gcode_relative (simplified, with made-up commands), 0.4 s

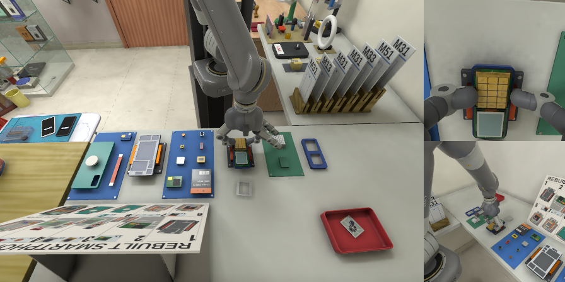R 432 -71 41, 1 2 -100, 32 95 2, 37, tips 0 -31 158, 30 125 157, 0 29 160, -30 125 157. Base. Camera 777 -278 586, -57 17 -80, 33 94 -4

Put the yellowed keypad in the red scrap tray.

G91 G1 X0.0 Y0.0 Z0.0 A0.0 B0.0 C0.0 S27.1
M100 (thumb) 0.0 0.8 0.7
M100 (middle) 0.0 -8.0 0.1
